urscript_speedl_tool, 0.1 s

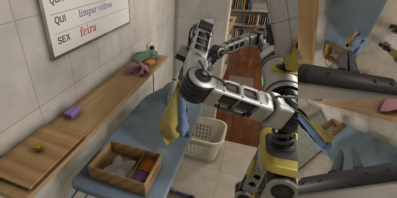R 187 529 1121, -75 51 -43, -50 1 87, 22. L 125 427 915, -33 94 10, 90 35 -26, 2. Base. Camera 1653, -1 50 87, 100 2 0

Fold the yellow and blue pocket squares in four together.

speedl(in_tool([-0.034, -0.035, 0.033, 0.26, 0.30, -0.06]), a=5) # right
rq_move(205) # right
speedl(in_tool([-0.012, 0.014, -0.003, 0.00, -0.20, -0.52]), a=5) # left
rq_move(247) # left
set_base([0.000, 0.000, 0.00])
